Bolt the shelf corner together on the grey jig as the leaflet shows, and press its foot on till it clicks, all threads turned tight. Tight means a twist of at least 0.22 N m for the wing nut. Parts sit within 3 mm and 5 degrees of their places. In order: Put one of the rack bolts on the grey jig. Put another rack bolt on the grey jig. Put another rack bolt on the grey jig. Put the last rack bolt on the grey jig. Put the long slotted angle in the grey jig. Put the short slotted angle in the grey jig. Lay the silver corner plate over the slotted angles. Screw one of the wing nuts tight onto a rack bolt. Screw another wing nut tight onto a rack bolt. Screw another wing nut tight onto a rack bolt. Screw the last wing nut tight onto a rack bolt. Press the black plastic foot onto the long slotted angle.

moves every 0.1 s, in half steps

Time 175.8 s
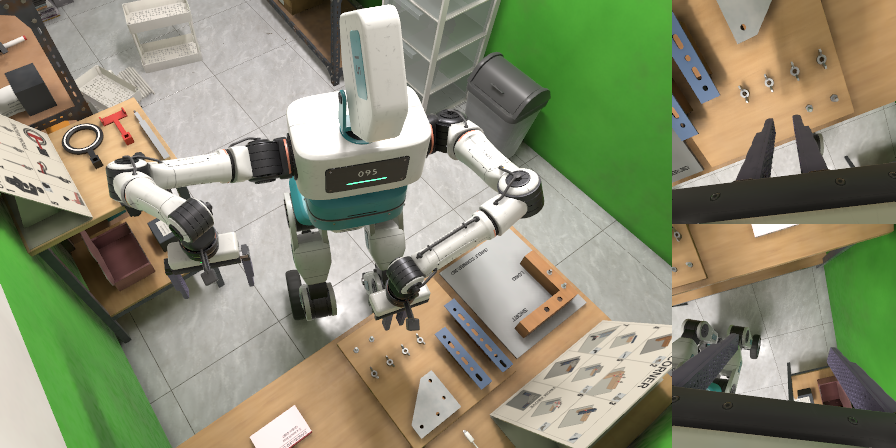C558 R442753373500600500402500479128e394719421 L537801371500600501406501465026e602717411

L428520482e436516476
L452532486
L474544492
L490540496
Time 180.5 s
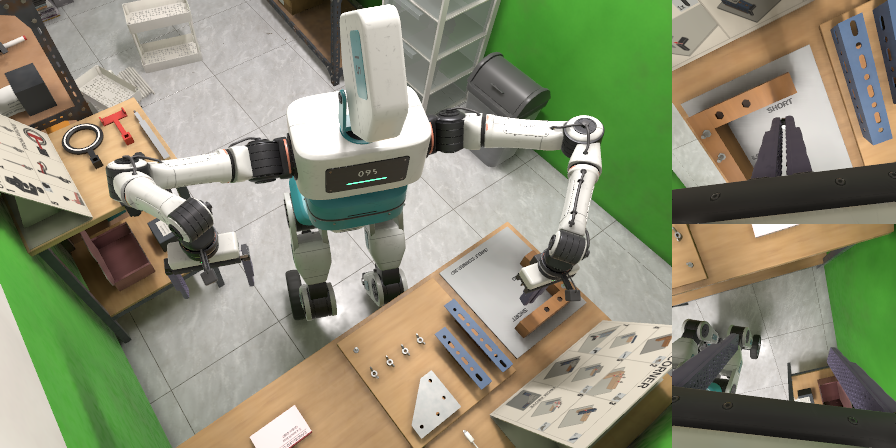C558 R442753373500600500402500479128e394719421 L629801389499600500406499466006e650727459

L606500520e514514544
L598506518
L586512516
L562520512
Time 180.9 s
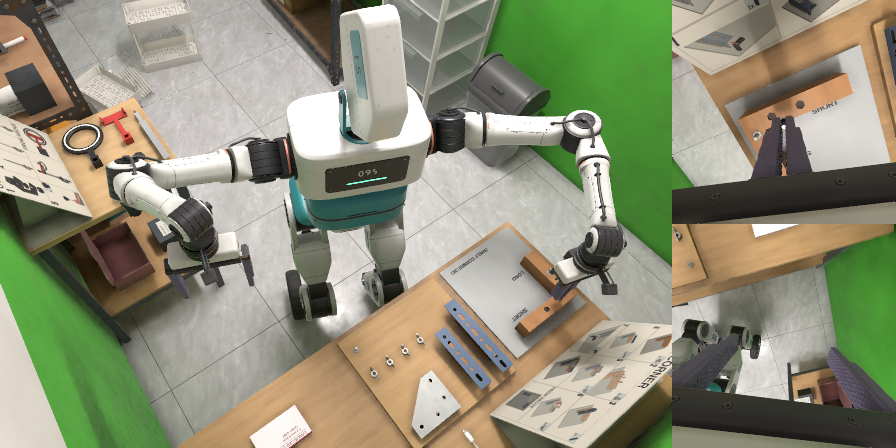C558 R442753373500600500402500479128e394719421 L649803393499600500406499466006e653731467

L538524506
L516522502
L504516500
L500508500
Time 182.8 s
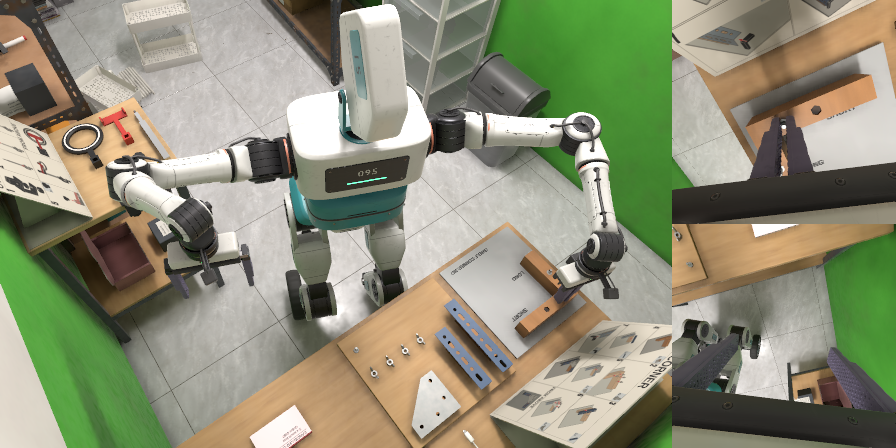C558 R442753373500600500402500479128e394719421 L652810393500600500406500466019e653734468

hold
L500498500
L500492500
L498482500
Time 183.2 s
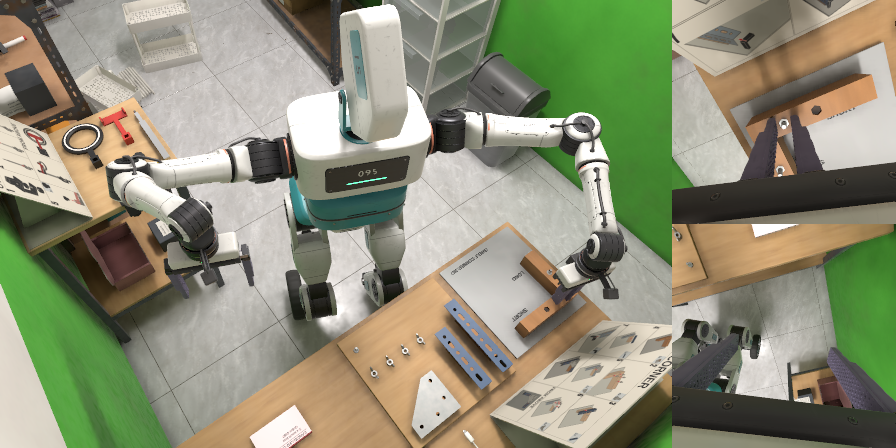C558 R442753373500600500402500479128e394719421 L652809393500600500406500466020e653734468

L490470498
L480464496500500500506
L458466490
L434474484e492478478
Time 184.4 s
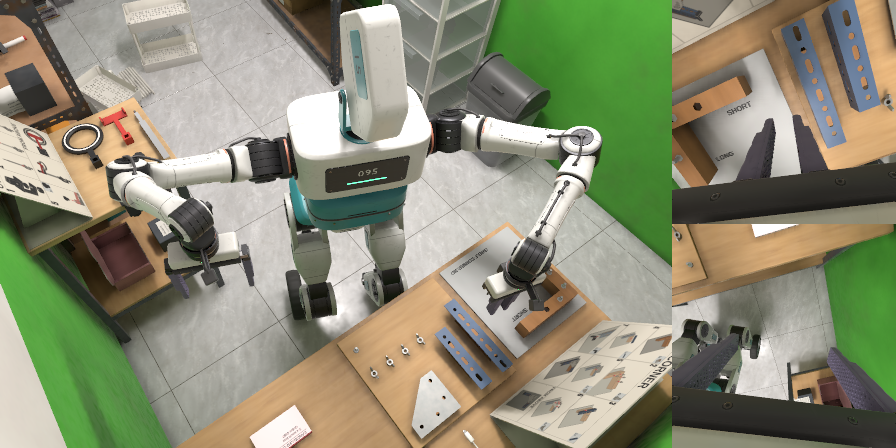C558 R442753373500600500402500479128e394719421 L603800381501600500406501465026e643722444

L394502476e452482436
L394500476e446484436
L394500476e440488436
L396500476e436490438
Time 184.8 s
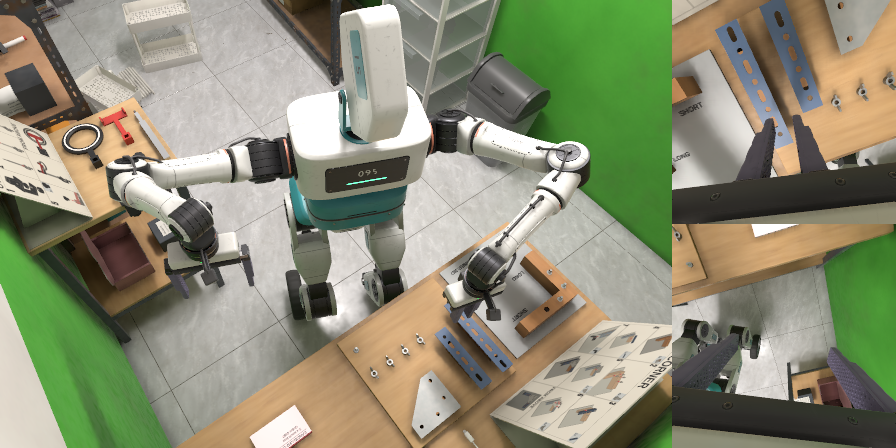C558 R442753373500600500402500479128e394719421 L580801376501600500406501465026e630718429

L394498476e432494442
L394500476e426496446
L394500476e424500450
L396500476e420502454
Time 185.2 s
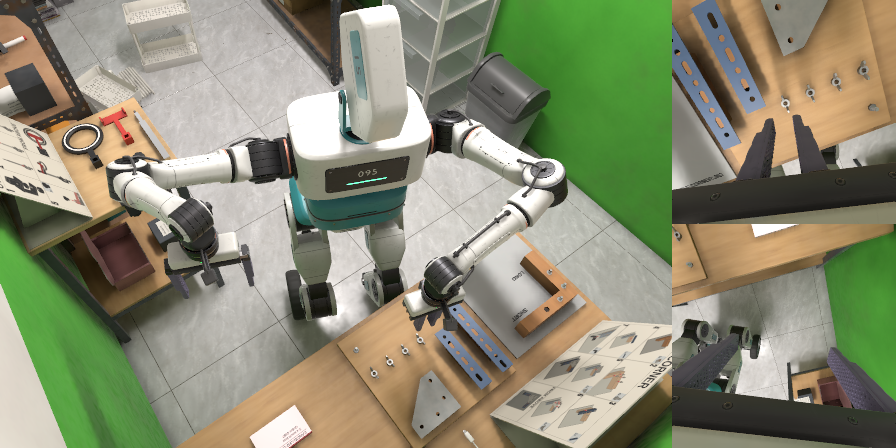C558 R442753373500600500402500479128e394719421 L556801371501600500406501465026e614718417

L396500476e414504458
L394500476e410506464
L396500476e410510470
L400504476e410516476
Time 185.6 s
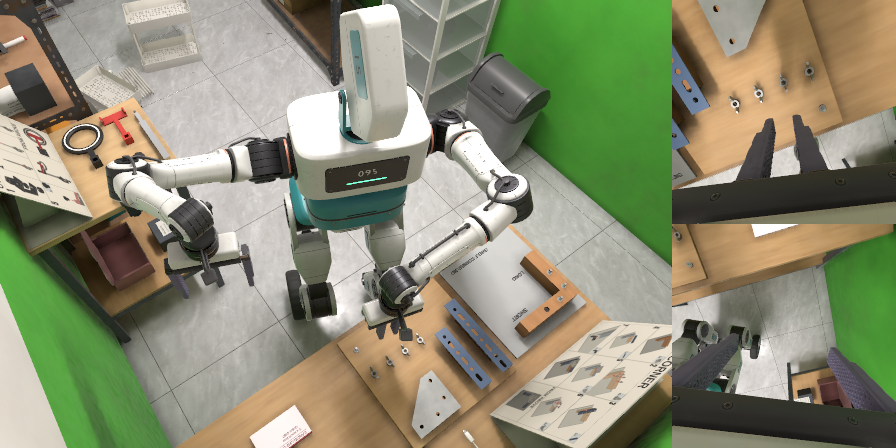C558 R442753373500600500402500479128e394719421 L533801365501600501406501465026e593719408

L416516480e422522482
L436528484e440524488
L462538490
L482544494
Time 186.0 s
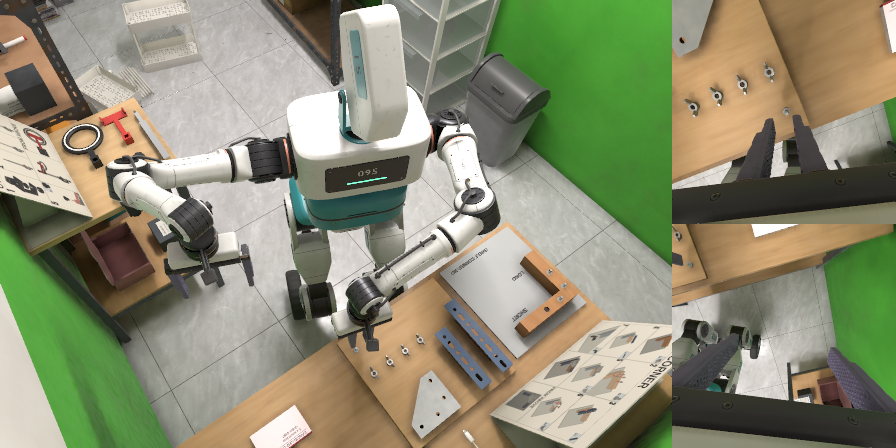C558 R441753373500600500402500479128e394719421 L519806362501600501406501465026e579724405

L494536498
L500522498
L502510500
hold
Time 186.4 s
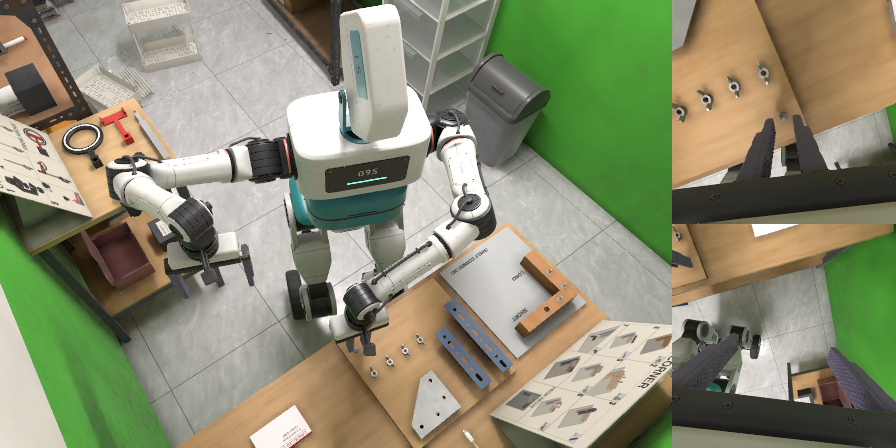C558 R442753373500600500402500479128e394719421 L518812362500600500406500466026e578728404

hold
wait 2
L500508498
L500516498
L500524500
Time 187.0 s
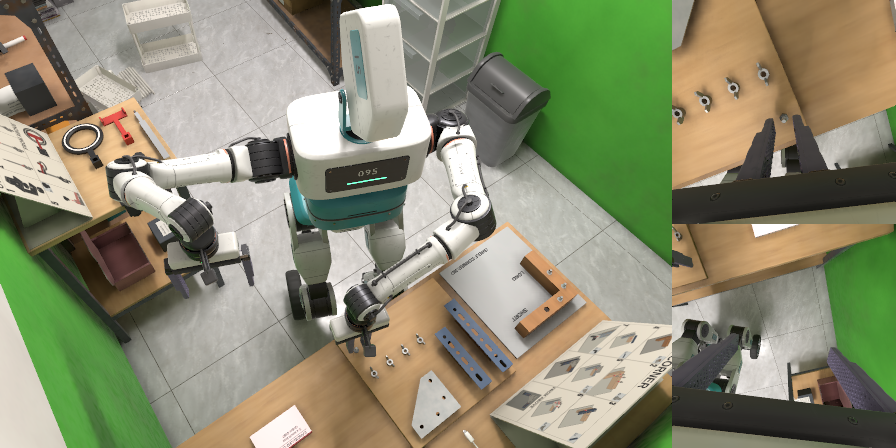C558 R442753373500600500402500479128e394719421 L518813362500600500406500466026e578729404

L500528500
L500526500
L500518500
hold
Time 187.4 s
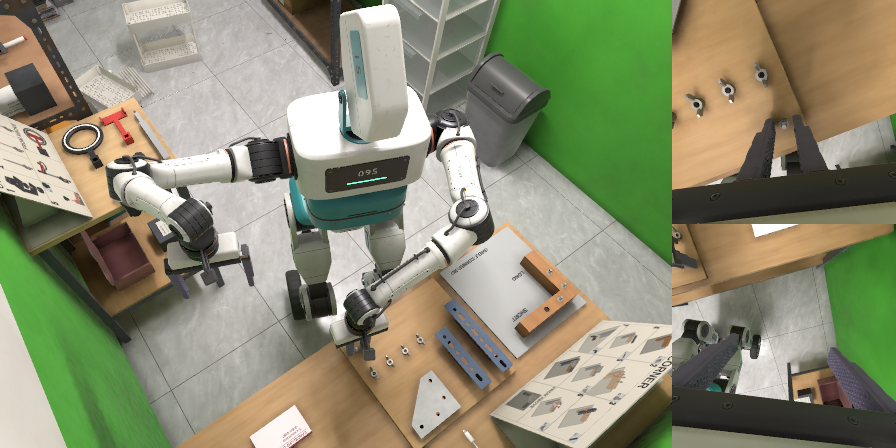C558 R442753373500600500402500479128e394719421 L518819362500600500406500465026e578732403

L498502500
L498500500500500500474
L500500500
hold
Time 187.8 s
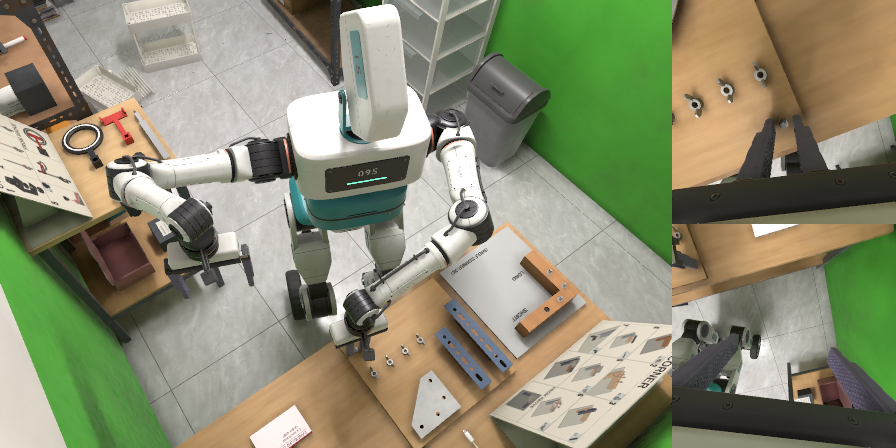C558 R442753373500600500402500479128e394719421 L518819362500600500406500465016e578732403

hold
hold
hold
L500498500
L500494500
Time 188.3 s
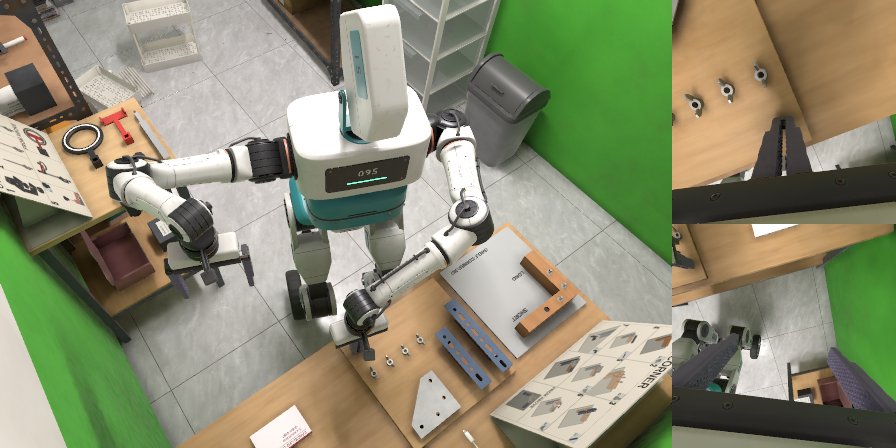C558 R442753373500600500402500479128e394719421 L518819362500600500406500465006e578732403

L500484500
L500464500e500476504
L502446500e504466508
L514436504e518462510
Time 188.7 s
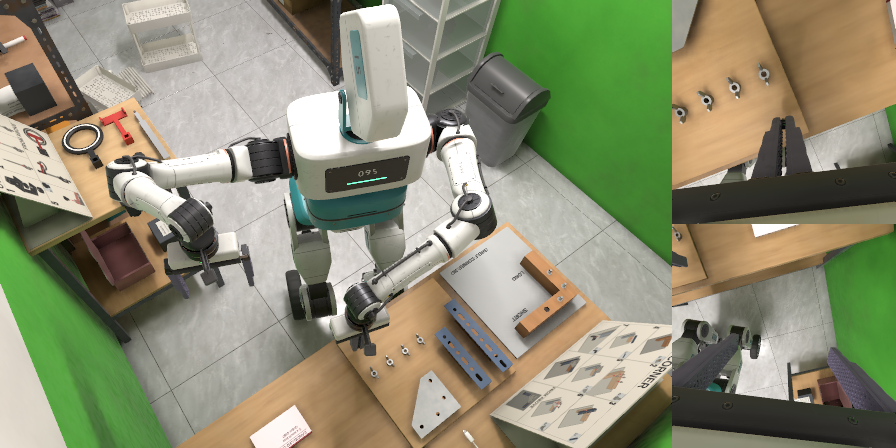C558 R441753373500600500402500479128e394719421 L518810362500600500406500466006e578727404

L530438506e534462512
L554454510e556468514
L576474514e572476516
L590490518e584484520
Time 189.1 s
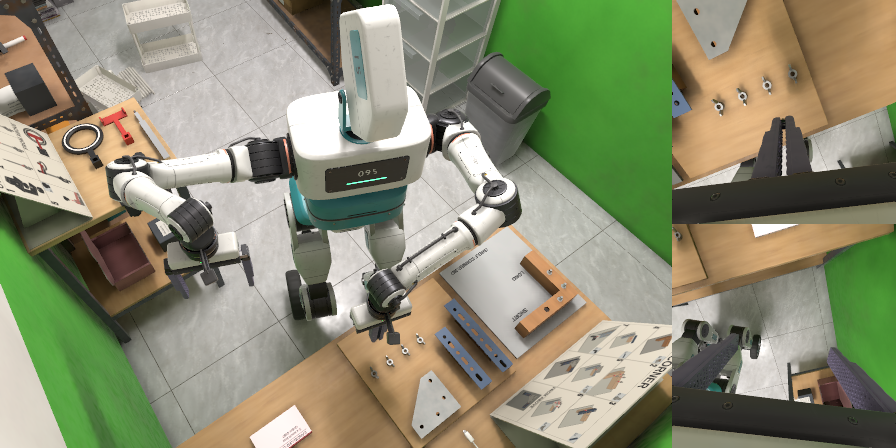C558 R442753373500600500402500479128e394719421 L532801364500600499406500465006e590720407

L598498518e588488526
L602500518e586492532
L602500520e584496536
L602500520e580498540
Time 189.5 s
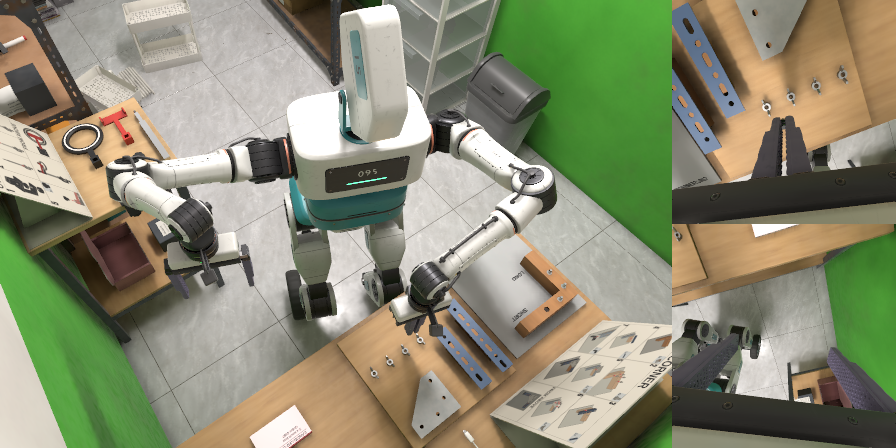C558 R442753373500600500402500479128e394719421 L554801369500600499406499466006e609718414

L602500520e576498544
L600500520e572502548
L600500520e568506550
L602500518e564508554
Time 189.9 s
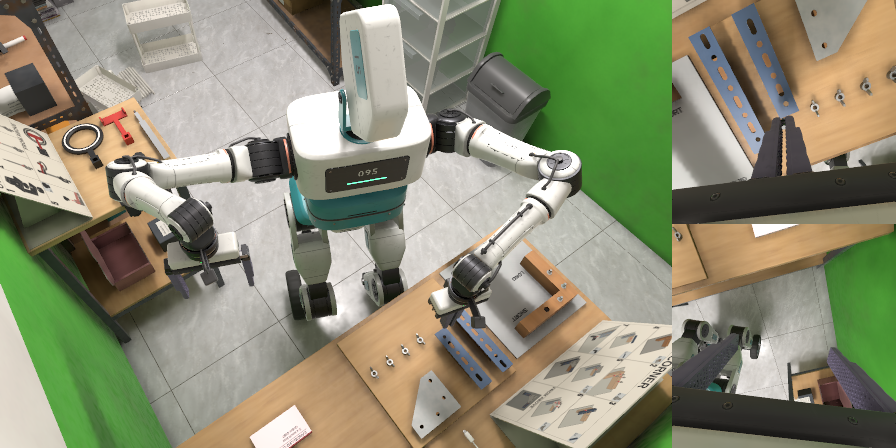C558 R442753373500600500402500479128e394719421 L576801373500600500406500466006e626719425

L602500518e558506556
L600500520
L600500520
L602500518
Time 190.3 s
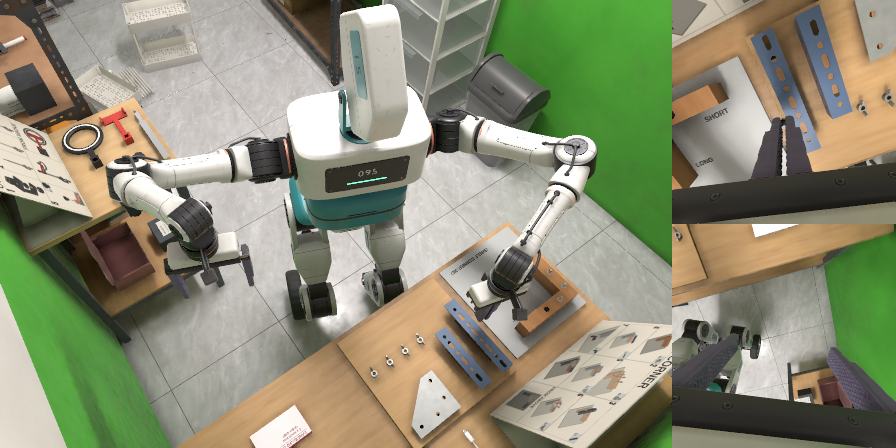C558 R442753373500600500402500479128e394719421 L599801377500600500406500466006e639721438

L602500518
L602500518e534512556
L600500520e528510552
L600500520e524514548
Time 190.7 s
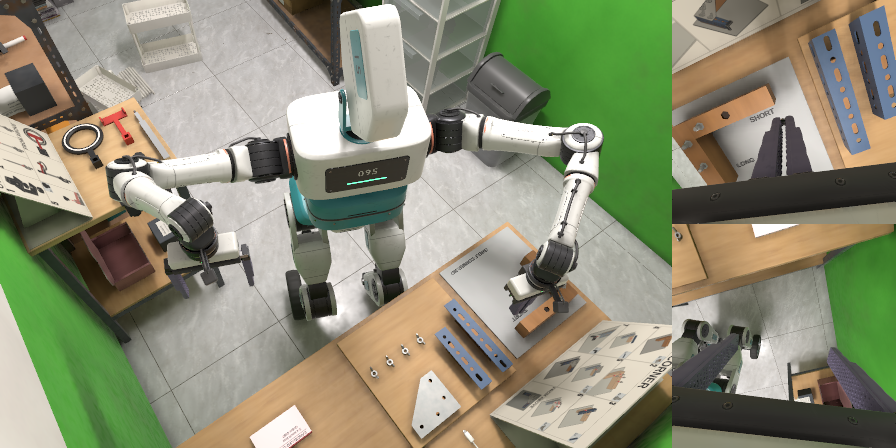C558 R442753373500600500402500479128e394719421 L621801382500600500406500466006e647725451

L600500518e520516542
L590506516e516516536
L576514514e512514526
L552522510
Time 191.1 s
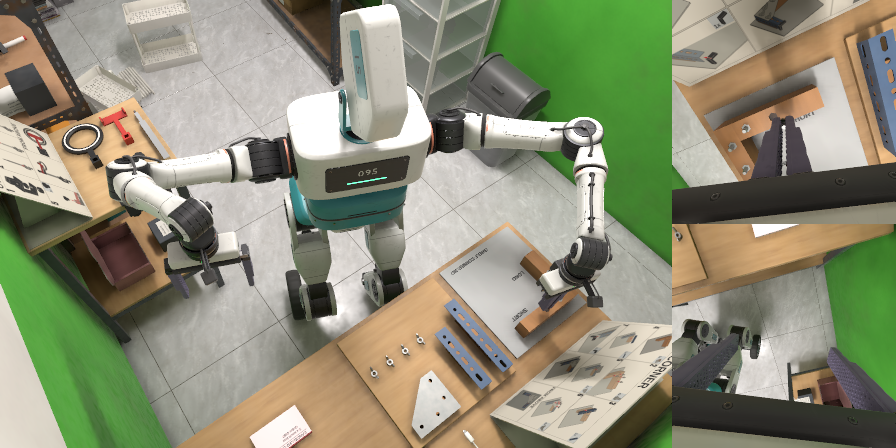C558 R442753373500600500402500478128e394719421 L639803385500600500406500465006e650729459

L530524506
L514520502
L504516500
hold
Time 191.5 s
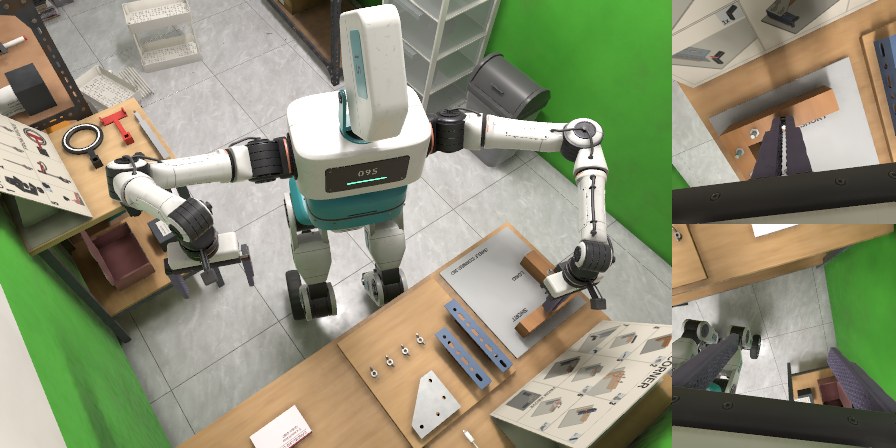C558 R442753373500600500402500479128e394719421 L642807386500600500406500465006e651730460

hold
hold
L500502500
L500504500500502500500
L500506500
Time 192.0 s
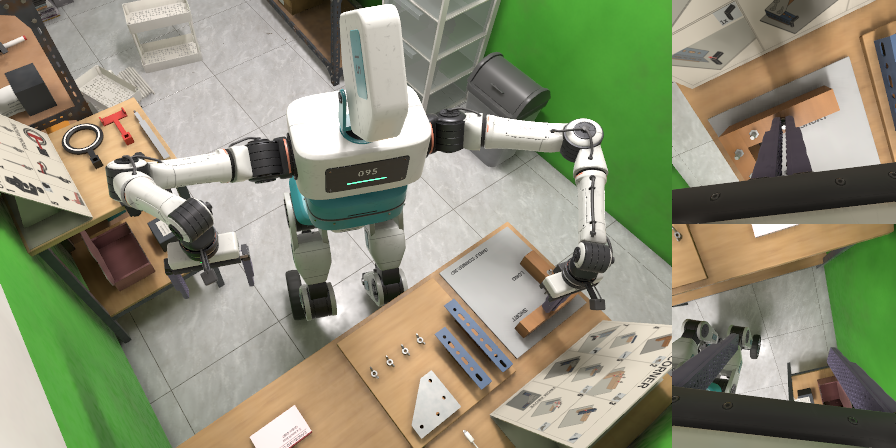C558 R442753373500600500402500479128e394719421 L642808386500600500406500466006e651731460

L500506500
L500506500
L500508500
L500508500
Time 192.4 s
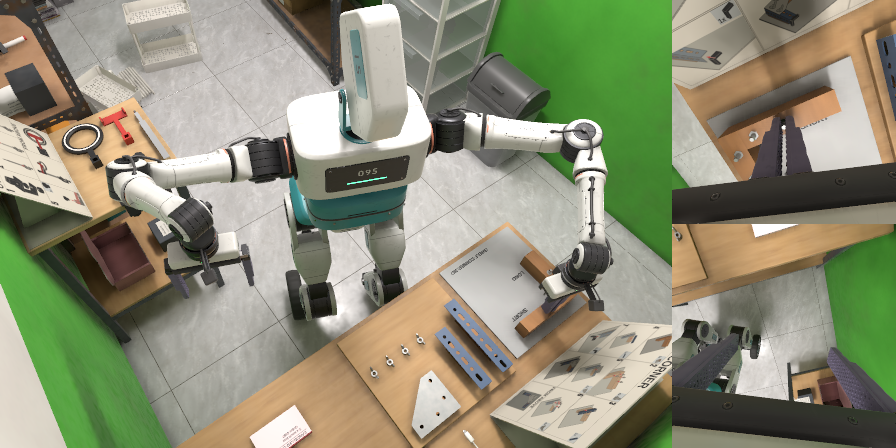C558 R442753373500600500402500479128e394719421 L642809386500600500406500466006e651731460

L500508500
hold
hold
L500502500500500500514
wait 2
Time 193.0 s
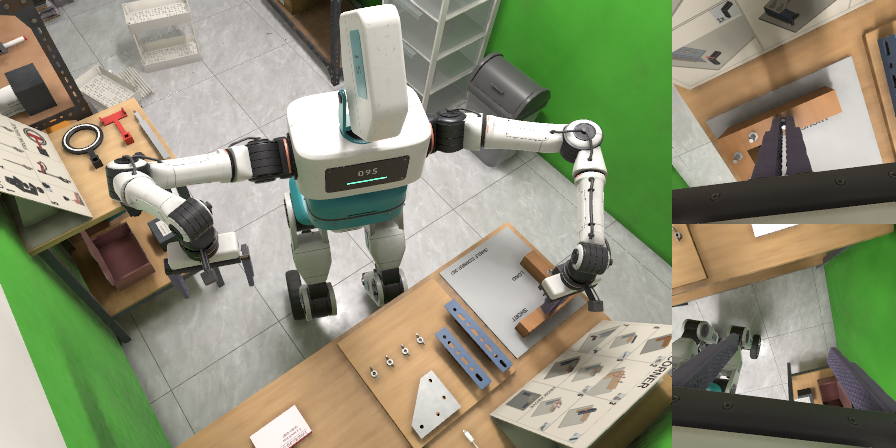C558 R442753373500600500402500479128e394719421 L642810386500600500406500466010e651731459

hold
hold
hold
L500496500
L500488500
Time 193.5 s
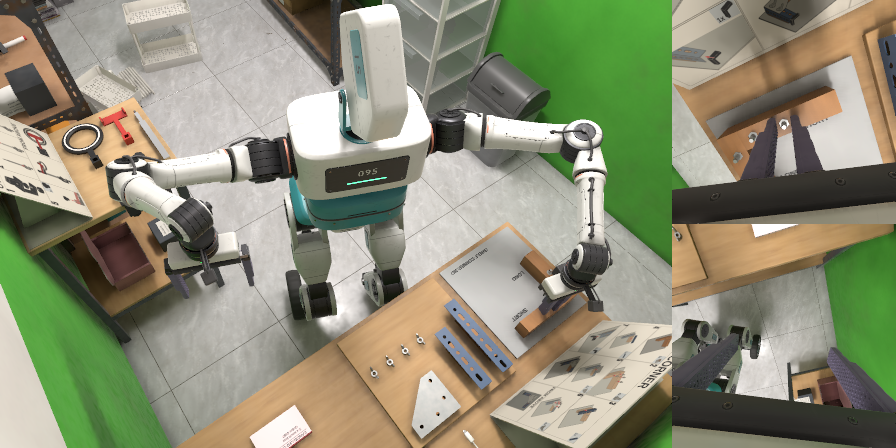C558 R442753373500600500402500479128e394719421 L642809386500600500406500466020e651731460

L496476498
L488466496500498500500
L470464490500496500536
L448468482500492500500e488476478
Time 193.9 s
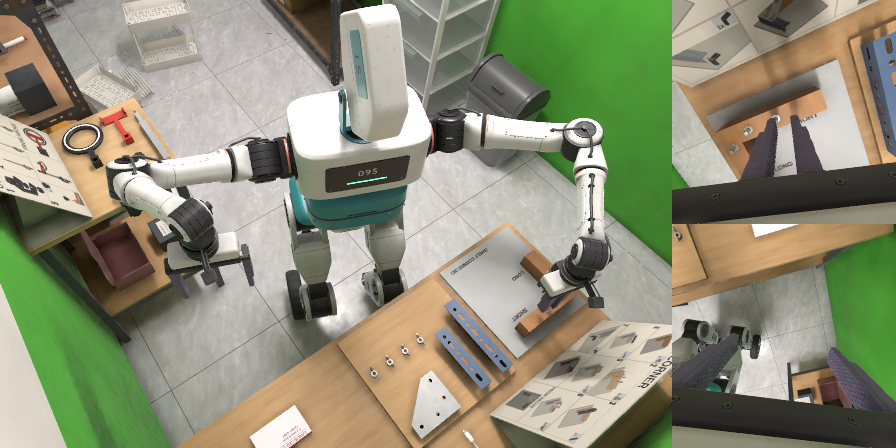C558 R442753373500600500402500479128e394719421 L638802384500600500407500464020e651729459

L426480474500488500500e482474464
L410492470500484500500e476478450
L400500468502484502500e470482440
L398500466500484502500e466484438
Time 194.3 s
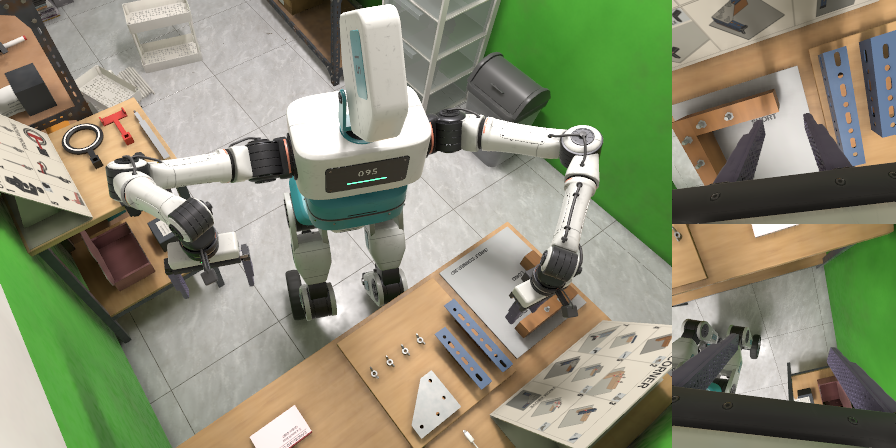C558 R442753373500600500402500479128e394719421 L618801377500600501411501454056e645724448

L400502466500484500500e462484440
L404504468500484500500e458486440
L418512472500486502500e462494448
L440520480498490502500
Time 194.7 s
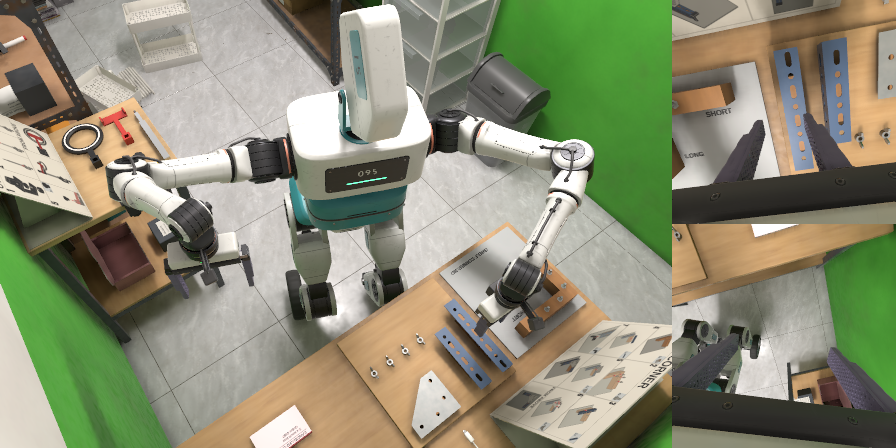C558 R441753373500600500402500479128e394719421 L598802371501600501417501444056e636721435

L464522488498494502500
L484518494
L496512496
hold
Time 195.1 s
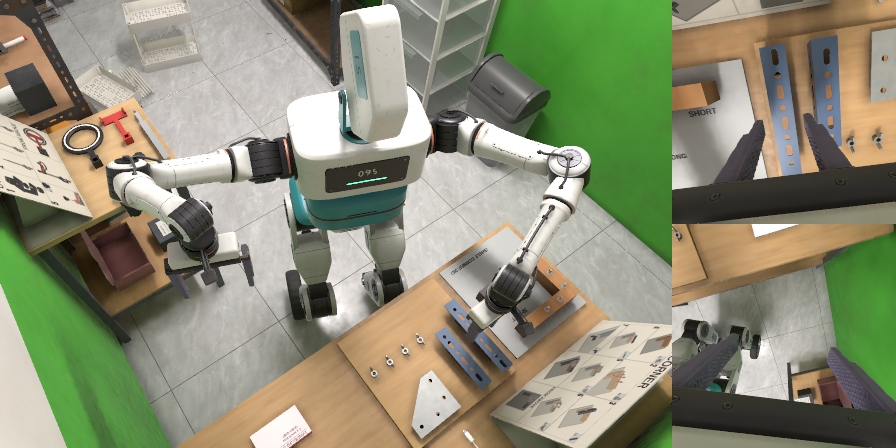C558 R442753373500600500402500479128e394719421 L595806369500600500418500442056e634723432

hold
hold
L500508502
L502516502
L502522502
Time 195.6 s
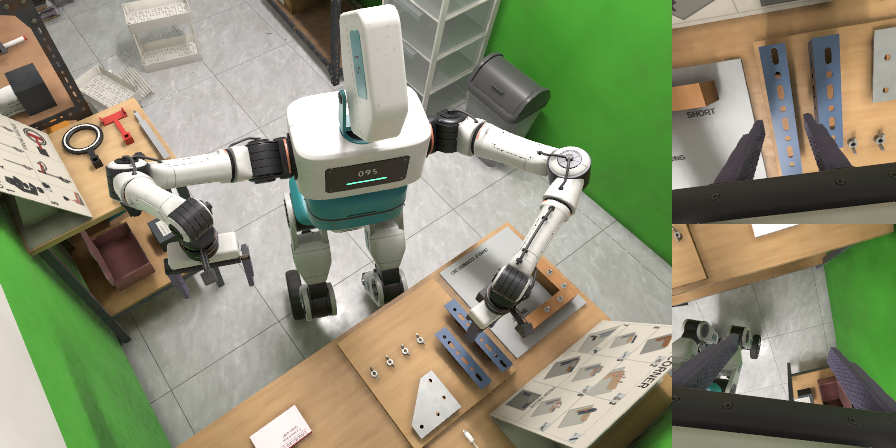C558 R442753373500600500402500479128e394719421 L595808370500600500418500442056e635724432

L502526500
L500522500
L500516500
L500508500
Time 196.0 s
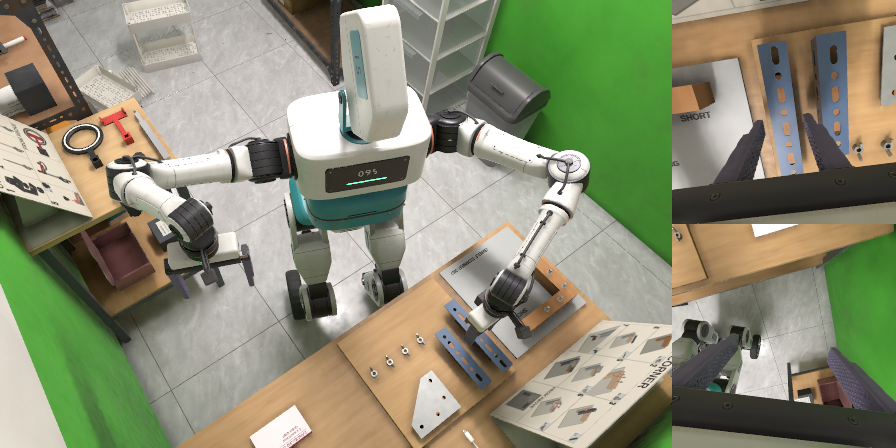C558 R442753373500600500402500479128e394719421 L595812370500600500418500442056e635726431

hold
hold
L500500500500500500460
L500500500500500500460
L500500500500500500460
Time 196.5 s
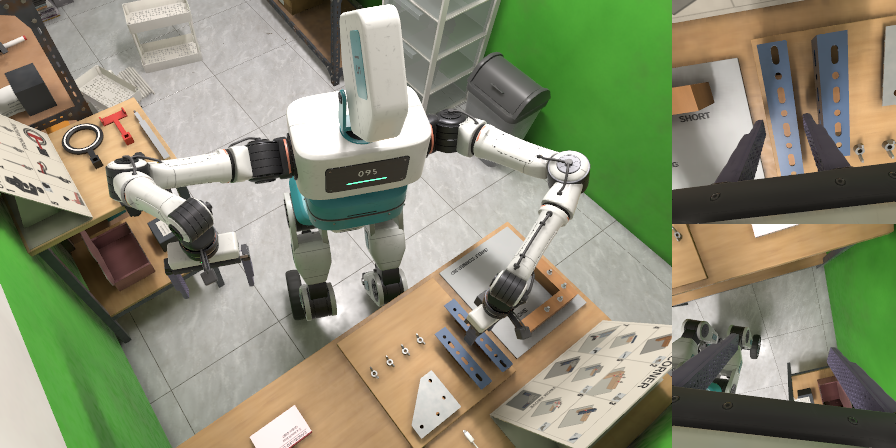C558 R442753373500600500402500479128e394719421 L595813370500600500418500442044e635726431

L500500500500500500460
L500500500500500500490
L500500500500500500490
L500496500500500500490
L500490500
L500472500
